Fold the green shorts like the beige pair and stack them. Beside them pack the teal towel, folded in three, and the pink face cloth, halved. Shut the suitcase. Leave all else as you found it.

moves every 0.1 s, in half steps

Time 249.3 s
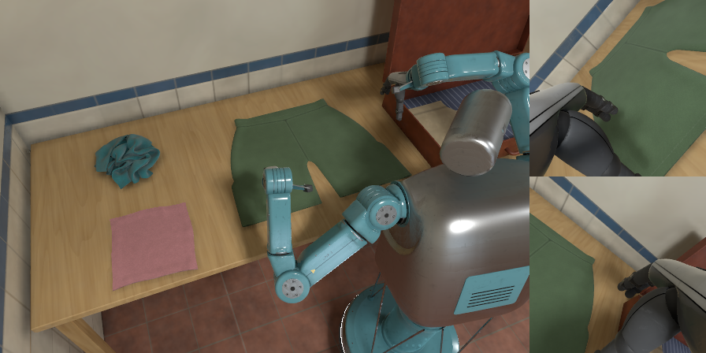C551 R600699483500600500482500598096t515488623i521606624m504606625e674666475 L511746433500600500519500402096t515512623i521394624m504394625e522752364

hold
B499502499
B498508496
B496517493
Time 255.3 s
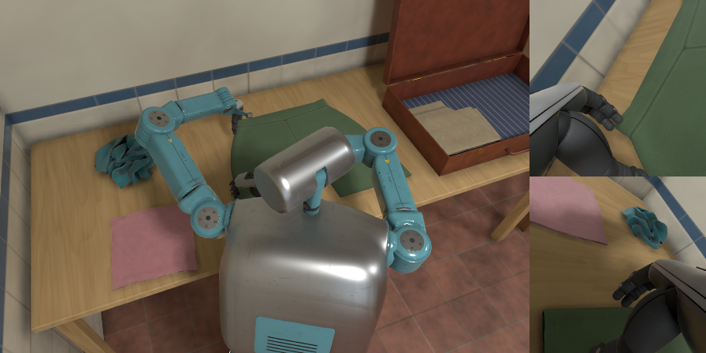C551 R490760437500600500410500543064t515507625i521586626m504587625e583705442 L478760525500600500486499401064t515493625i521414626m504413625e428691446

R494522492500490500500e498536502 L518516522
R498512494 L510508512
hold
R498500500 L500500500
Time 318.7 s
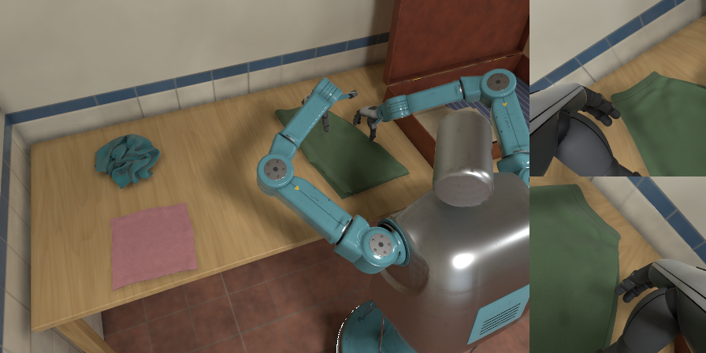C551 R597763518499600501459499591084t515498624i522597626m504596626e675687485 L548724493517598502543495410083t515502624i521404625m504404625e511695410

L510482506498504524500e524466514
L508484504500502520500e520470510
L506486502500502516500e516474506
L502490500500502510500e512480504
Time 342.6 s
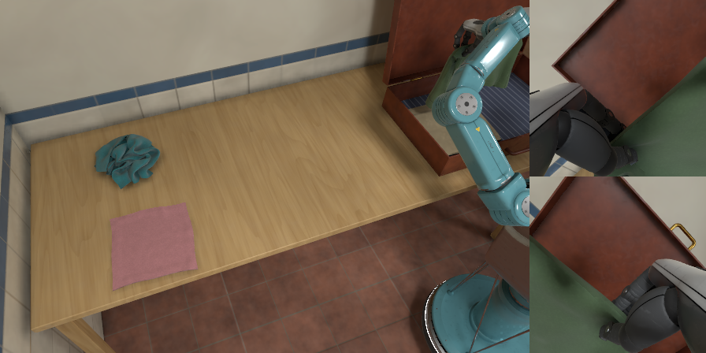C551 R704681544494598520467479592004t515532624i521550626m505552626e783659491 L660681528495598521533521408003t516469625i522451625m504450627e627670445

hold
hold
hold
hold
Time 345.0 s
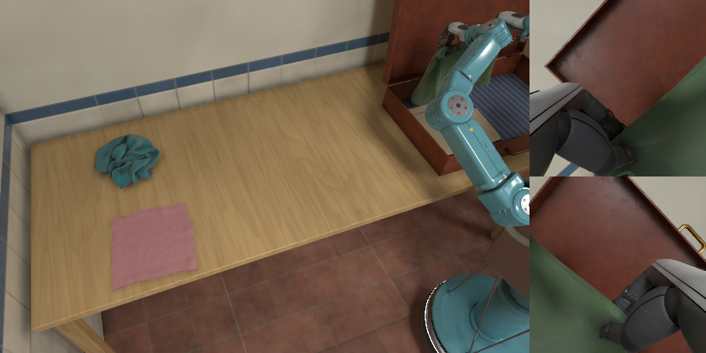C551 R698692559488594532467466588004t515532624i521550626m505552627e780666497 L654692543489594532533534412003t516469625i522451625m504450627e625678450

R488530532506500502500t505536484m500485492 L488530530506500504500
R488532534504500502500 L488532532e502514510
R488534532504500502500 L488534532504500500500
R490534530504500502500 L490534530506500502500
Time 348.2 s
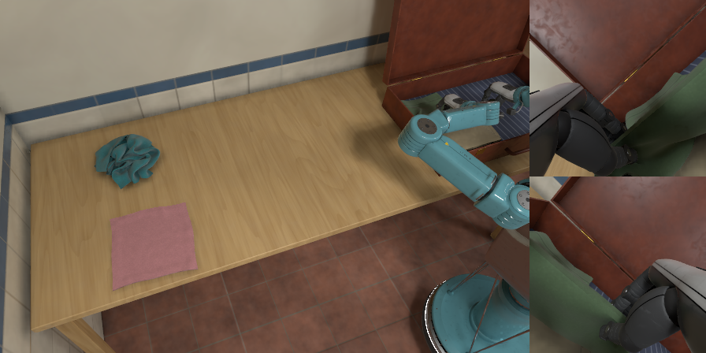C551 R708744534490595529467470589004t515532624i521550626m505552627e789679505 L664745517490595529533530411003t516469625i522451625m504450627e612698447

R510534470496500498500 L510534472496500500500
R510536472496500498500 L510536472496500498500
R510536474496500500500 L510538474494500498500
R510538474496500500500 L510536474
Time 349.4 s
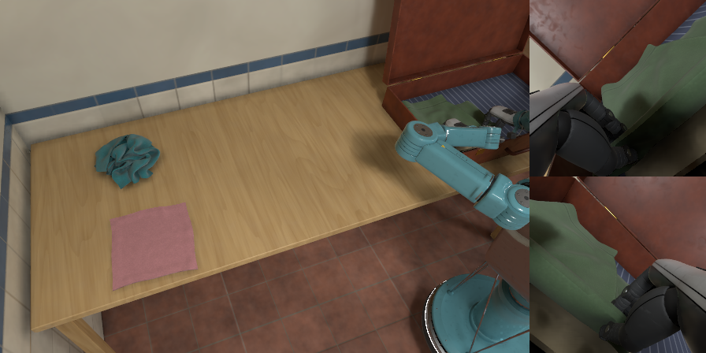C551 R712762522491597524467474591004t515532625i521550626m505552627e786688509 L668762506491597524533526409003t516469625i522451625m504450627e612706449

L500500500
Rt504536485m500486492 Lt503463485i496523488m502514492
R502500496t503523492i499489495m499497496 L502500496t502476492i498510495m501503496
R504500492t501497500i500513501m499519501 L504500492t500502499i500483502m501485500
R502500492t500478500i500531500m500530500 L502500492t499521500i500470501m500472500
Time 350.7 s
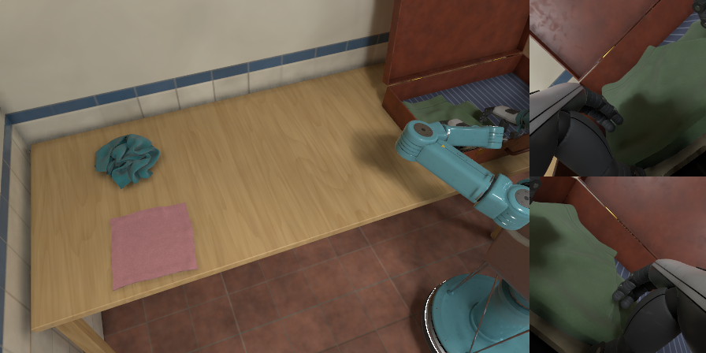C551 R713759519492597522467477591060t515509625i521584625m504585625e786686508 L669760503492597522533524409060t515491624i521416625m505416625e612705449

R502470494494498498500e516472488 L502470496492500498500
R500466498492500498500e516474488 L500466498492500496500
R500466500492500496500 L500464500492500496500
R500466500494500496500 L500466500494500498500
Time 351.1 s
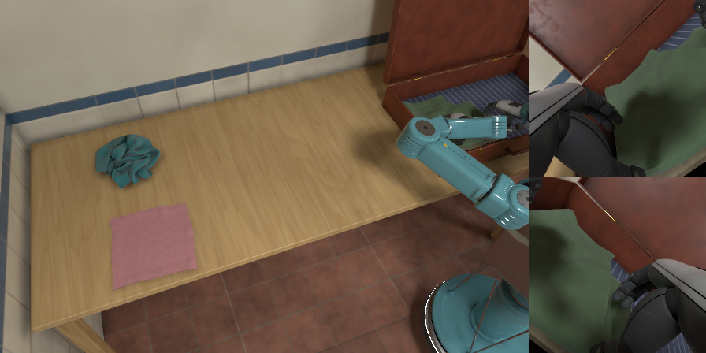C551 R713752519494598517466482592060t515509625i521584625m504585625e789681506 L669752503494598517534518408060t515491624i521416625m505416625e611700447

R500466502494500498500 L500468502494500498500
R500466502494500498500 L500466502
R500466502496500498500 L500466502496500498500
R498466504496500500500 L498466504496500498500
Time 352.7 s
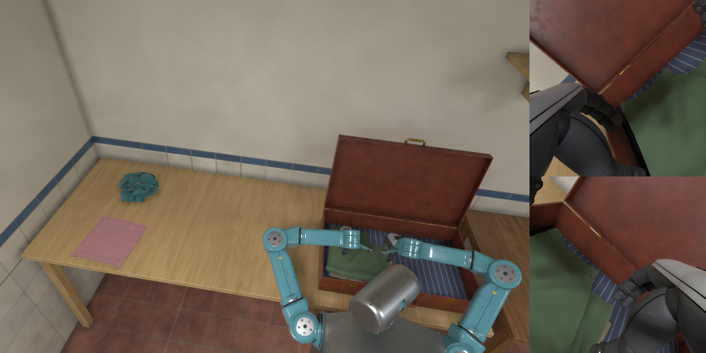C542 R645789466501600507513493599060t515509625i521584625m504585625e707732405 L599789472501600506487506401060t515491624i521416625m505416625e521749441

hold
L500500500
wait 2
B501503501
B502507502
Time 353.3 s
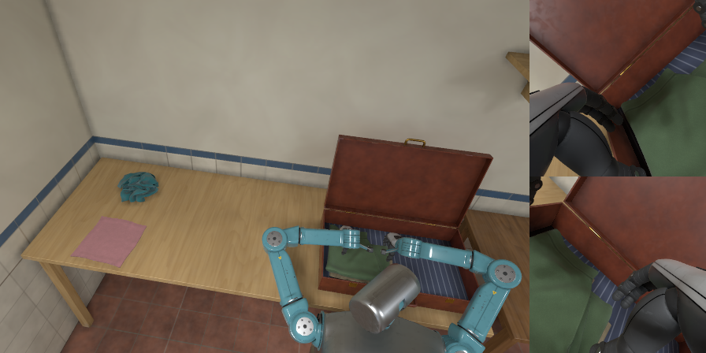C542 R644789466501600507513493599060t515509625i521584625m504585625e706732405 L598789472501600507487507401060t515491624i521416625m505416625e521749442

B504512503
B505517504
B506522505
B508527506
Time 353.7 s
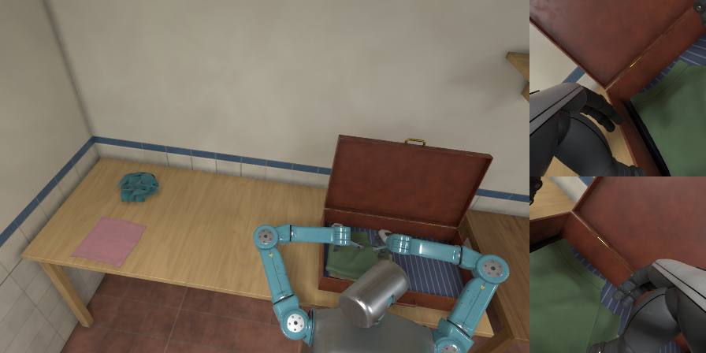C542 R635789470501600507512493599060t515509625i521584625m504585625e699732409 L588789476501600507488507401060t515491624i521416625m505416625e513749444

B509531507
B511535508
B512539509
B513544510
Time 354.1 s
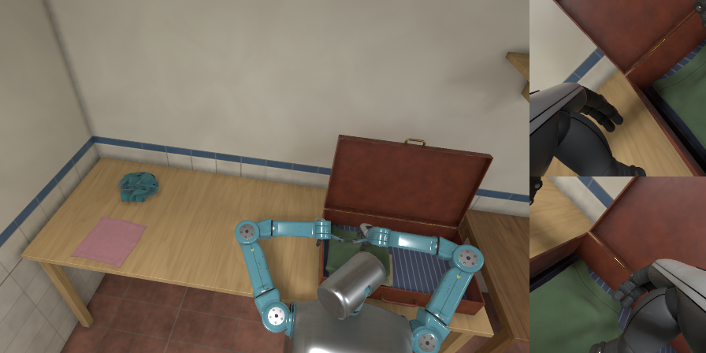C542 R616789478500600507509493599060t515509625i521584625m504585625e682732418 L569789483501600507491507401060t515491624i521416625m505416625e496749448

B513548511
B515551512
B516554513
B517557513
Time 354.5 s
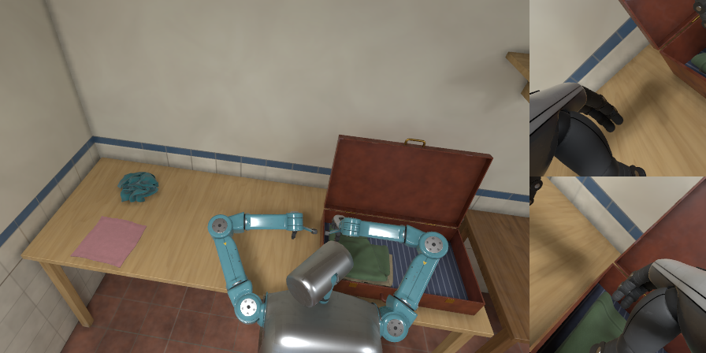C542 R588789488500600507505493600060t515509625i521584625m504585625e658732431 L541789491501600507495507400060t515491624i521416625m505416625e470749454

B517560514
B518562515
B518564515
B519566515
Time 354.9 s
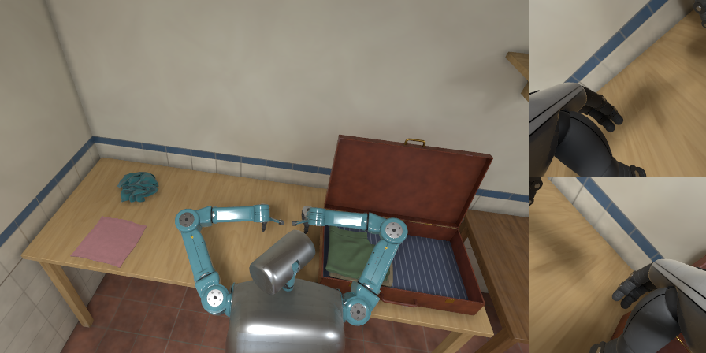C542 R559789498500600507501493600060t515509625i521584625m504585625e627732445 L512789499501600507499507400060t515491624i521416625m505416625e439749459

B519568516
B520569517
B520570516
B520570516
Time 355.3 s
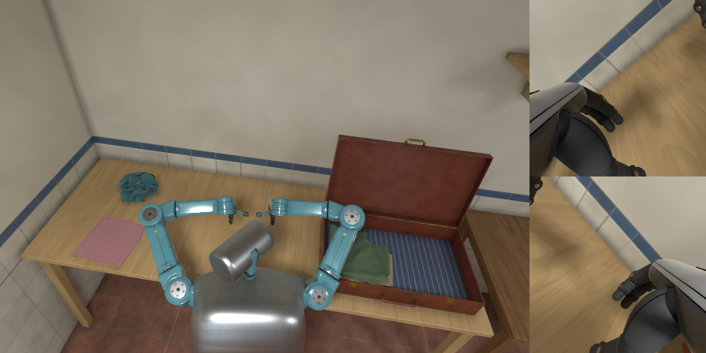C542 R517789510500600507496493600060t515509625i521584625m504585625e592732459 L470789508500600507504507400060t515491624i521416625m505416625e404749464

B520570516
B520570517
B520570517
B520568516
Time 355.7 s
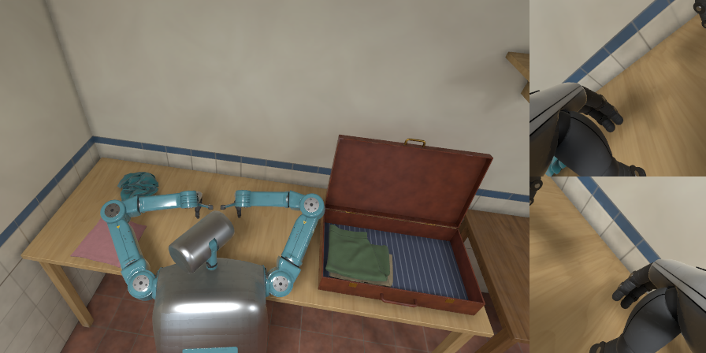C542 R478789518499600507491493599060t515509625i521584625m504585625e556732471 L432789514500600507509507401060t515491624i521416625m505416625e367749466

B520567515
B519565515
B518563515
B517561515
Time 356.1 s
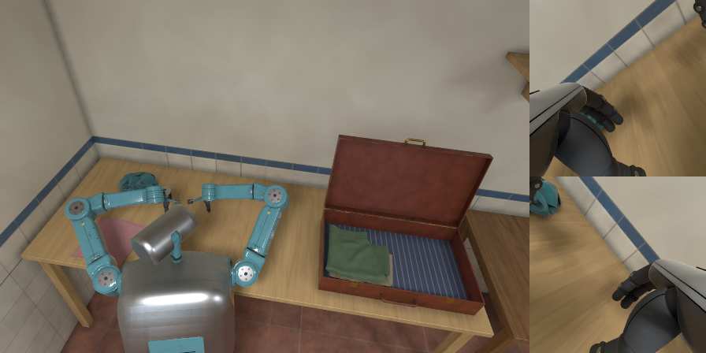C542 R447789524499600507487493599060t515509625i521584625m504585625e522732481 L400789517500600507513507401060t515491624i521416625m505416625e334749467

B517559514
B516556513
B515552512
B514549511
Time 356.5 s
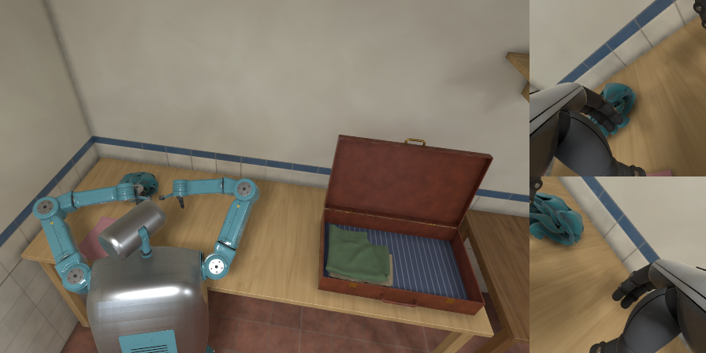C542 R412789528499600507482493598060t515509625i521584625m504585625e493732488 L366789520499600507518507402060t515491624i521416625m505416625e305749467

B514545510
B512541510
B511537509
B510533508
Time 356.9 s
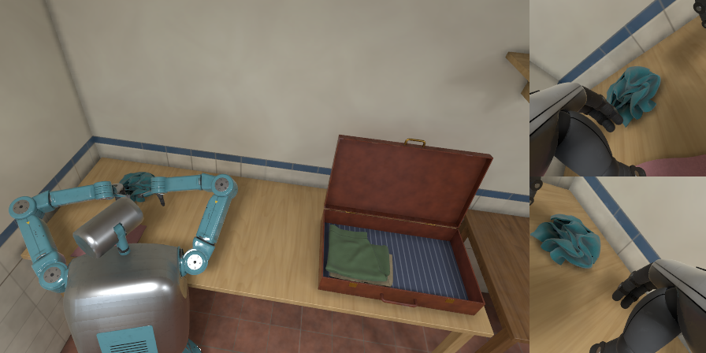C542 R390789530499600507479493598060t515509625i521584625m504585625e470732493 L344789520499600507521507402060t515491624i521416625m505416625e283749466

B509528507
B507524505
B505519504
B504514503
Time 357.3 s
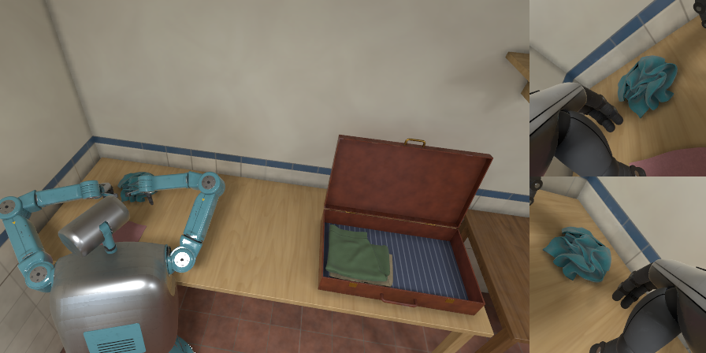C542 R377789531499600506478493597060t515509625i521584625m504585625e457732495 L331789520499600507522507403060t515491624i521416625m505416625e271749465

B503509503
B501504501
hold
hold
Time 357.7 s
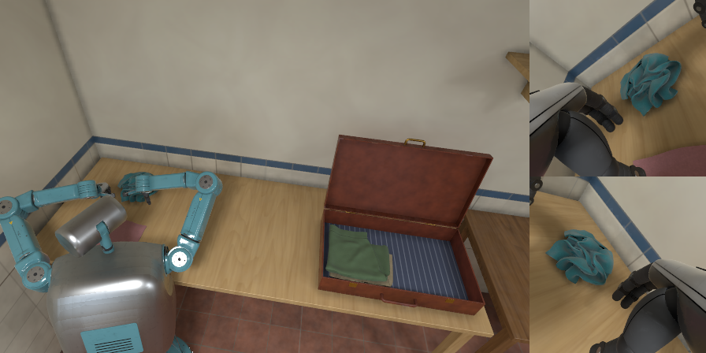C542 R375789531498600507477493597060t515509625i521584625m504585625e454732496 L330789520499600507522507403060t515491624i521416625m505416625e268749464

hold
hold
hold
hold
R501502502t500504500i500496500m500496500 L498502508500502500500t500496500i500504500m500504500
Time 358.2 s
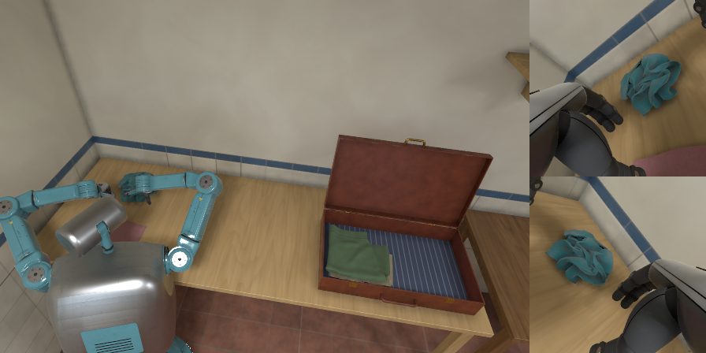C542 R375789531498600506477493597060t515509625i521584625m504585625e454732495 L330789520499600507522507403060t515491624i521416625m505416625e268749464

R501504502500498500500i500497500m500498500 L492506520500506500500t500495500i500505500m500505500
R504508503499496498500t501514498i499491499m500495499 L489510531500510500500i500505500m500505500
R505510504497496499500t500501500i500499500m500499500 L487514536500512500500t500501500i500501500m499500500
R506512506497496499500t500498500m500499500 L485520544502514499500t500494499i500504500m500502499
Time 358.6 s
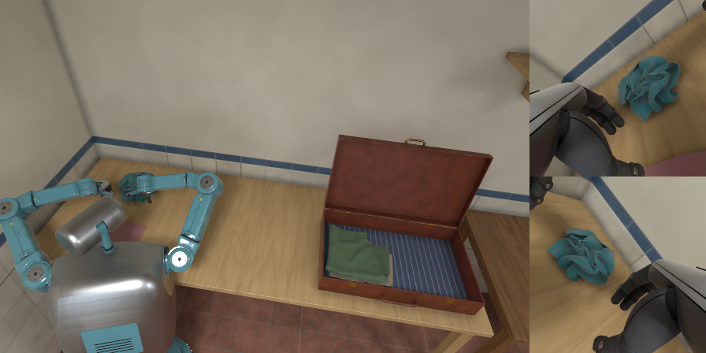C542 R376791531499600506475494597046t515518624i521578625m504580625e455733496 L328791526499600506516506402051t515487625i521421625m504421625e267752465

R506514506498494501500 L482524552503516501500t500499500i500501500m500502500
R506514506498494501500 L483526554503518501500t500495500i500503500
R506514508497494499500 L485526553502518499500t500500501i500499500
R507516510497494499500 L486528550502518499500e501518506
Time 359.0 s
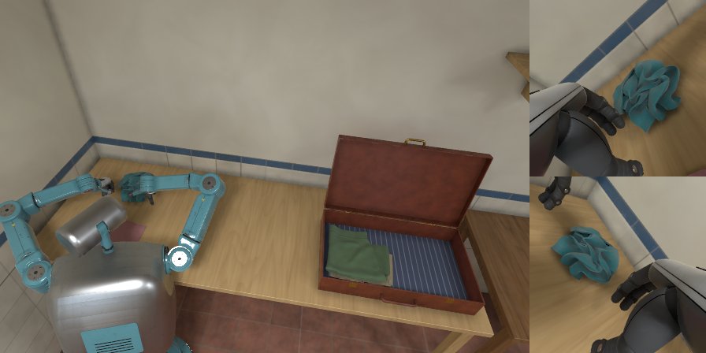C542 R377793533499600504472495596052t515513624i521581625m504581625e457735497 L325796536500600507505507400046t515484624i521423625m504422625e266758466

R507516510497494499500 L489532547502518499500t500501500i500499500
R507516510499494498500 L492534545503518501500
R507516510499494498500 L492534545503518501500
R507516510497494499500 L494534544500518500500
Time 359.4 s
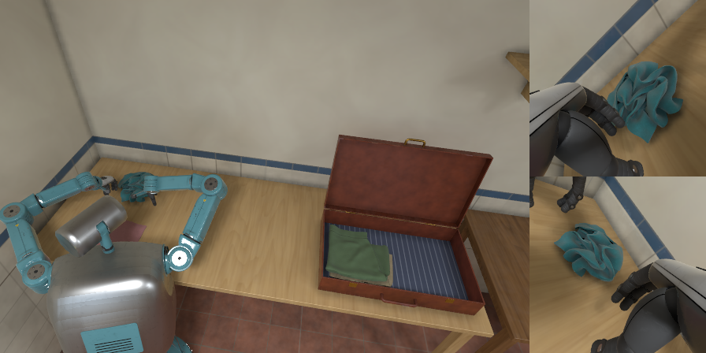C542 R379797535500600503467497594052t515513624i521581625m504581625e459738498 L322803548501600508490508401047t515484625i521422625m504422625e267763468

R508516511497494499500 L497534542502520499500
R508518511498494501500 L501538540502522499500
R511518512500492500500 L501542540500524500500
R511518512500492500500 L501544540500526500500
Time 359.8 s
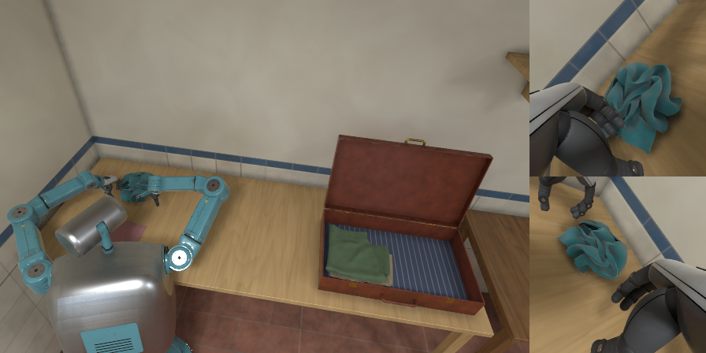C542 R380800537500600501463499593052t515513624i521581625m504581625e462741498 L322810555502600508476508403047t515484625i521422625m504422625e270769472

R510518515500492500500 L500546538502526499500
R510518515500492500500 L502550533502526499500
R507518514500492500500 L502550530503524501500
R504514512500494500500 L503546523501516502500
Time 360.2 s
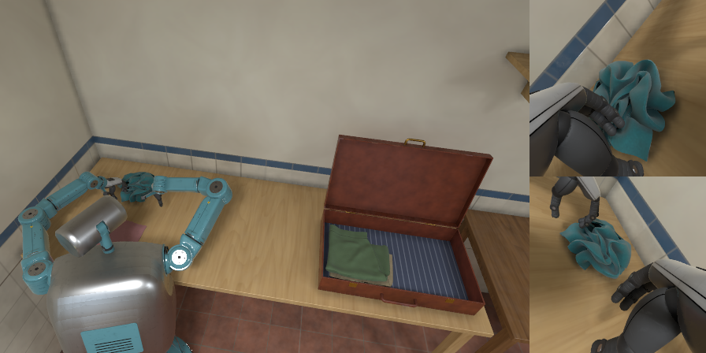C542 R383804540500600501457499590052t515513624i521581625m504581625e464745499 L322821563504600507458508410047t515484625i521422625m504422625e276777475

R503512510 L503540514500508500500
R501508506 L504532507
R500504504 L503522505e506506503
L502512504e504498503
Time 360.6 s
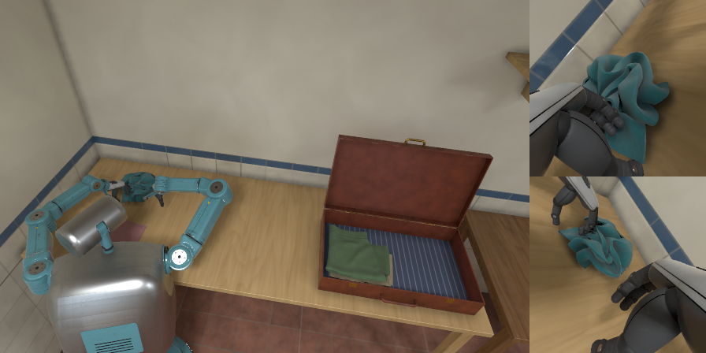C542 R383807542500600501456499590052t515513624i521581625m504581625e464746499 L323829566504600507453508412047t515484625i521422625m504423625e279780477

hold
R500500500
hold
hold
L500506500
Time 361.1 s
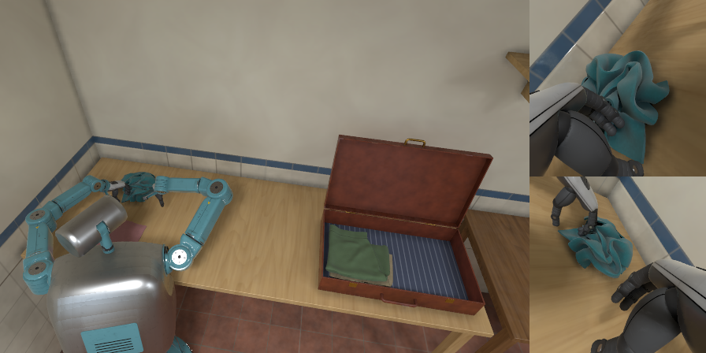C542 R383807542500600501456499590052t515513624i521581625m504581625e464746499 L323830566504600507453508412047t515484625i521422625m504423625e279780477

L500510500
L500514500
L500514500
L500512500
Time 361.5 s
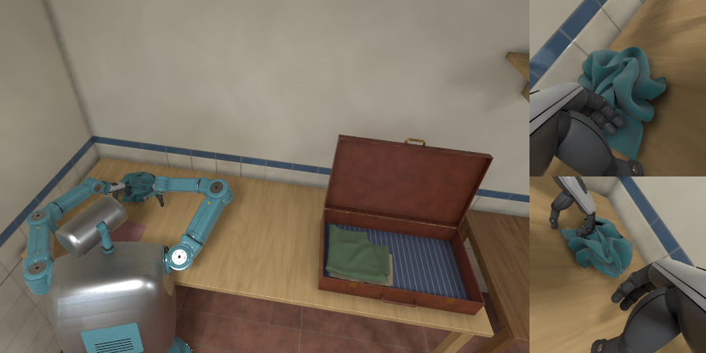C542 R383807542500600501456499590052t515513624i521581625m504581625e464746499 L323832566504600507453508412047t515484625i521422625m504423625e279781477

L500510500
L500508500
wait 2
L499506498t500495500i500505500m500505500
hold
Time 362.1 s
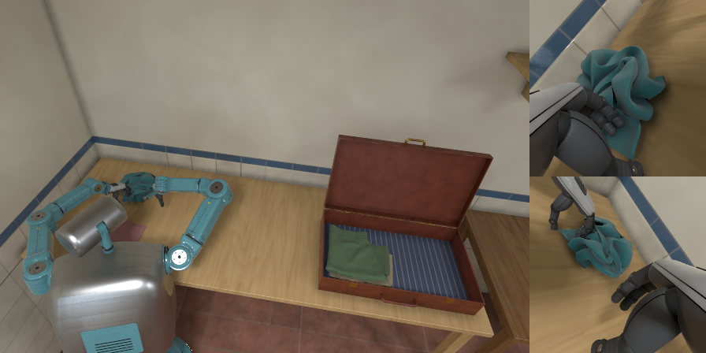C542 R383807542500600501456499590052t515513624i521581625m504581625e464746499 L323833566504600507453509412046t515484625i521423625m504424625e279782477

Lt500495500m500505500
Lt500495500i500504500m500505500
Lt500495500i500504500m500505500
Lt500495500i500504500m500505500
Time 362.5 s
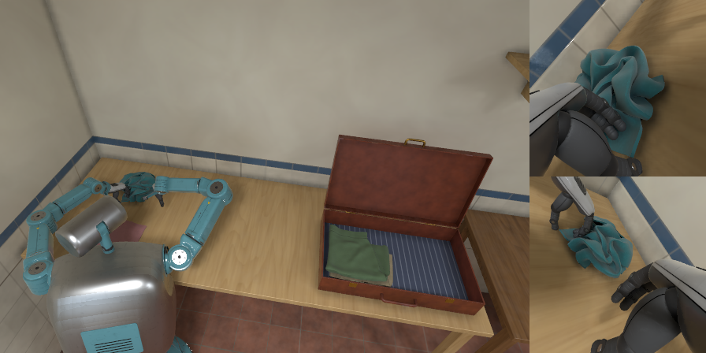C542 R383807542500600501456499590052t515513624i521581625m504581625e464746499 L323833566504600507453508412036t515481625i521429625m504430626e279782477

Lt500494500i500504501m500506500
Lt500494499i500504500m500506499
Lt500493500i500505500m500506500
Lt500494500i500506500m500505500
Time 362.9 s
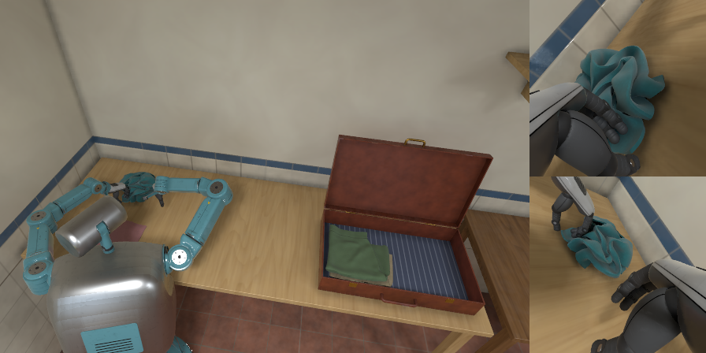C542 R383807542500600501456499590052t515513624i521581625m504581625e464746499 L323833566504600507453508412027t515476625i521433626m504436625e279782477

Lt500495500i500505500m500505500
Lt500494500i500506500m500506500
Lt500494500i500506500m500506500
Lt500494500i500506500m500506500
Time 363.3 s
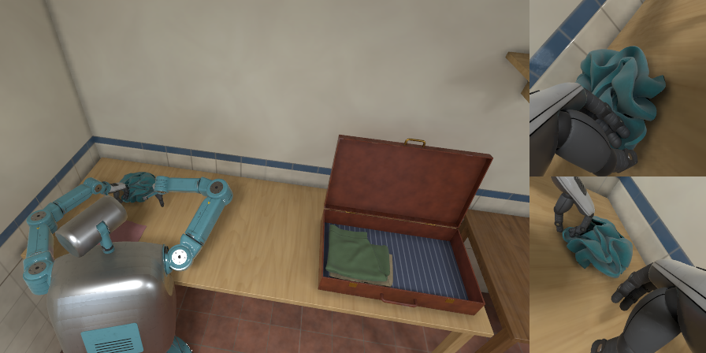C542 R383807542500600501456499590052t515513624i521581625m504581625e464746499 L323833566504600508453509412012t515469625i521440626m504443626e279782477

Lt500494499i500507499m500506499
Lt500494499i500507499m500506499
Lt500494500i500507500m500506500
Lm500505500
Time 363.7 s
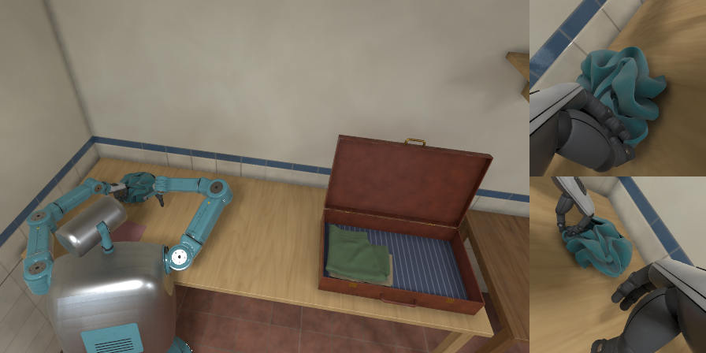C542 R383807542500600501456499590052t515513624i521581625m504581625e464746499 L323833566504600508453509412001t515464625i521447626m504449626e279782477

Lt500494500i500506499m500505500
Lt500492499m500502499
Lt501484495i499510496m500506497
Lt503472488i497519492m501510494
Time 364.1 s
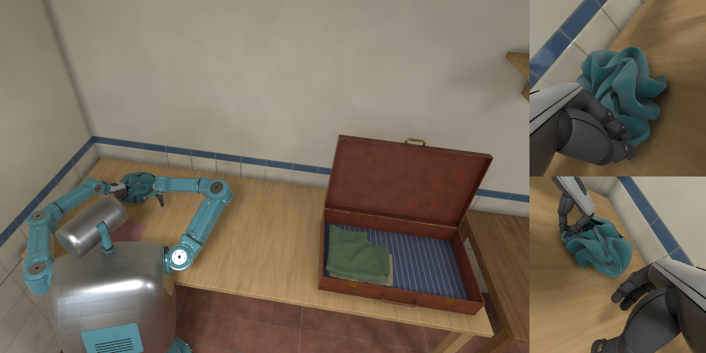C542 R383807542500600501456499590052t515513624i521581625m504581625e464746499 L323833566504600508453509412000t515462626i522448626m504452626e279782477

Lt504463481i497525488m501513493
hold
L499504498
Li497525487
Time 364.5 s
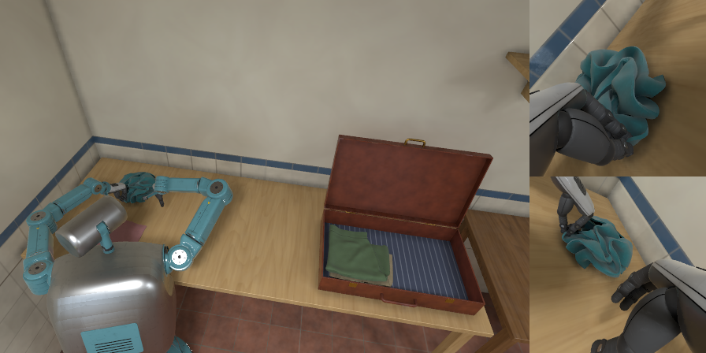C542 R383807542500600501456499590052t515513624i521581625m504581625e464746499 L323833566504600508453509412000t515459625i521449626m505459622e279782477

L496504497
hold
hold
L498504496
hold
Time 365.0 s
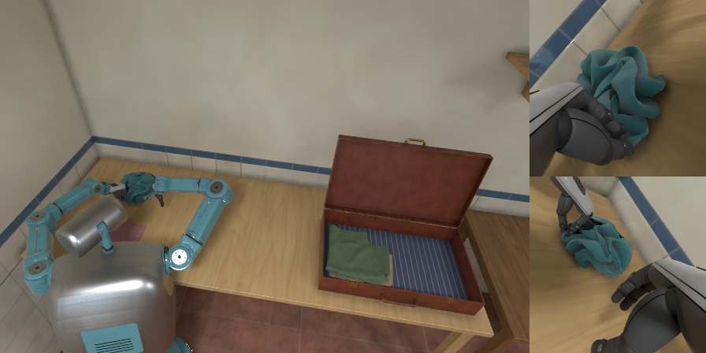C542 R383807542500600501456499590052t515513624i521581625m504581625e464746499 L323833566504600508453509412000t515459624i521448626m505459622e278782476

hold
L496504497
hold
L498504496
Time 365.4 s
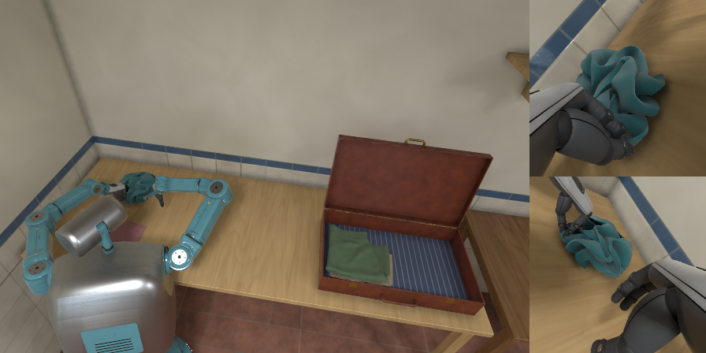C542 R383807542500600501456499590052t515513624i521581625m504581625e464746499 L323833565504600508453509412000t515459624i521448626m505459622e278782476

L498504496
hold
L498504496
hold
L496504497
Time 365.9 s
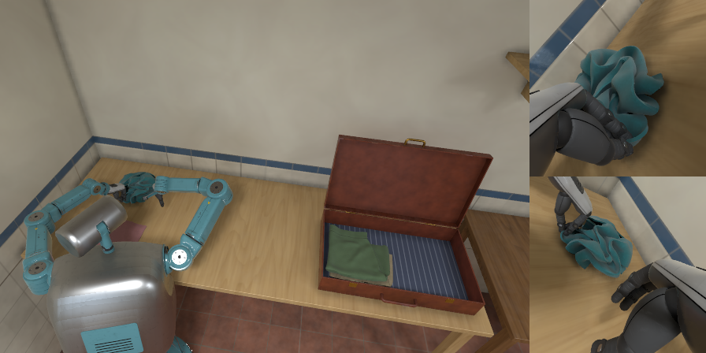C542 R383807542500600501456499590052t515513624i521581625m504581625e464746499 L323833565504600508453509412000t515459624i521448626m505459622e277782476

L496504497
hold
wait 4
L499500498
L499494498500498500500
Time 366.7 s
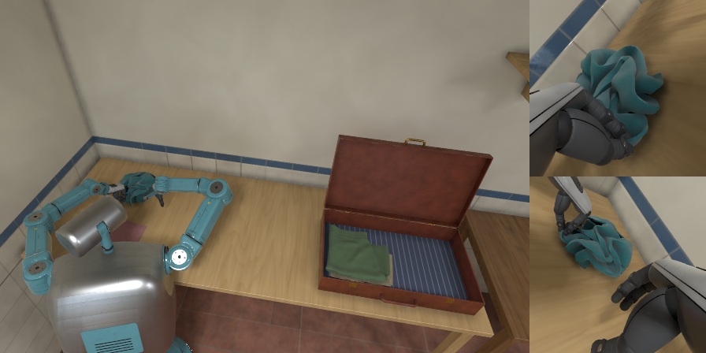C542 R383807542500600501456499590052t515513624i521581625m504581625e464746499 L322833564504600508453509412000t515459624i521448626m505459622e277782476

L497488499500496500500
L497482499500496500500
L497476499500494500500
L496472497500492500500
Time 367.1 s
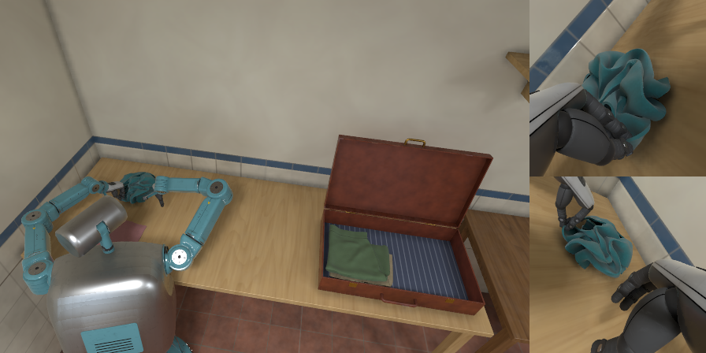C542 R383807542500600501456499590052t515513624i521581625m504581625e464746499 L322828564504600508457509410000t515459624i521448626m505459622e276780475

L495472496500490500500
L494472497500488500500
L492474498500488500500
L489476497500488500500
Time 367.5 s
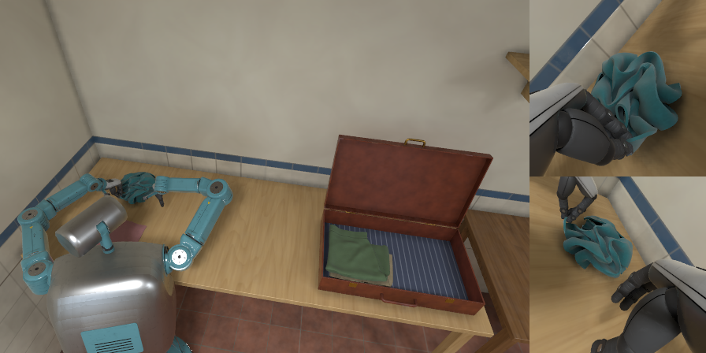C542 R383807542500600501456499590052t515513624i521581625m504581625e464746499 L320823564503600508463509407000t515458624i521448626m505459622e274776474

L488474495500486500500
L487476493500486500500e490476494
L485476492500486500500
L485476492500486500500
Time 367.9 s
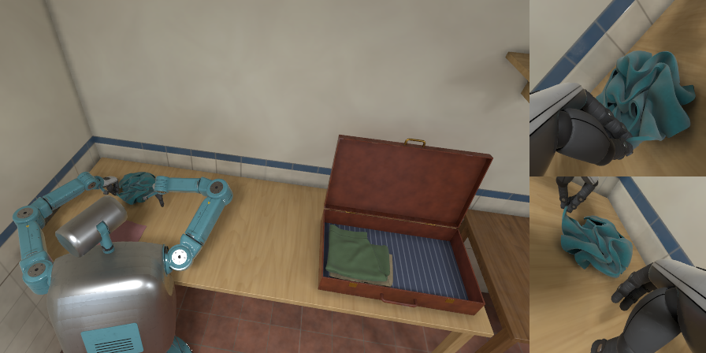C542 R383807542500600501456499590052t515513624i521581625m504581625e464746499 L317817562502600509474509404000t515458624i521448626m505459622e272772473

L483476493498486501500
L480478492498488501500
L482482491500488500500
L485484492500490500500
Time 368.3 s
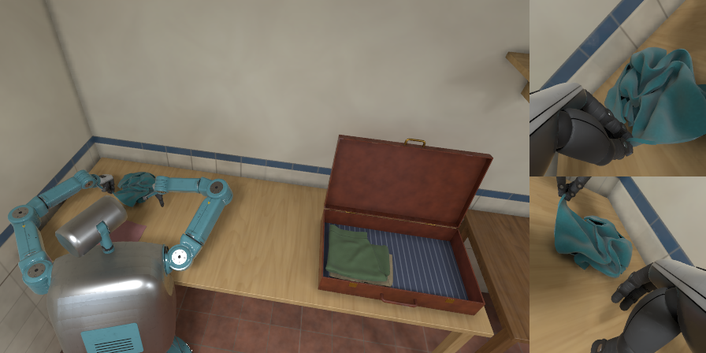C542 R383807542500600501456499590052t515513624i521581625m504581625e464746499 L314813561501600508482509402000t515458624i521448626m505459622e270769471

L488488495500492500500
L492492498500494500500
L495496498
hold
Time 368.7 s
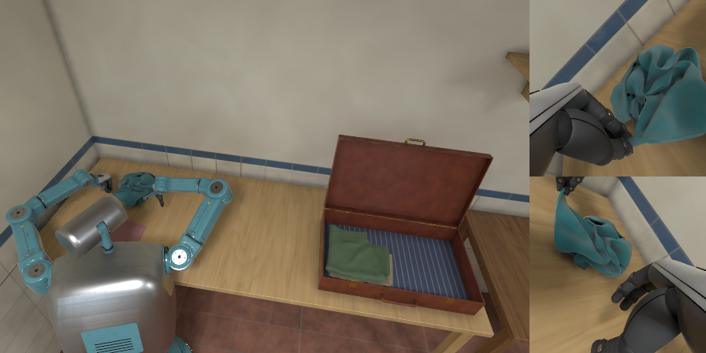C542 R383807542500600501456499590052t515513624i521581625m504581625e464746499 L312812560501600508487509401000t515458624i521448626m505459622e269768470

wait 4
L497498499
L495496498500498500500
L491492496500496500500
L486488496500494500500
